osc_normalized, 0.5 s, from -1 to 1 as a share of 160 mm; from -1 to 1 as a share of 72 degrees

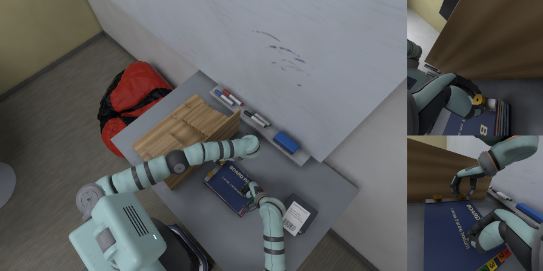R 550 -75 814, -32 38 -87, 77 64 1, 0, tips 13 34 102, 19 41 105, 4 36 100. L 584 77 825, -3 3 -100, 76 -64 -4, 18, tips 13 -25 104, 20 -56 105, 5 -57 105. Base. Camera 307 -203 1872, 26 37 -89, 72 -69 -8

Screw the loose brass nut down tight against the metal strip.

[0.000, 0.000, 0.000, 0.000, 0.000, 0.000, 0.99, 0.000, 0.000, 0.000, 0.000, 0.000, 0.000, 0.000, 0.000, 0.000, -0.009, 0.005, -0.002, 0.001, 0.000, -0.679, 0.92, 0.000, -0.015, -0.009, -0.001, -0.007, 0.002, 0.000, 0.000, 0.000, 0.000, 0.000, 0.000]
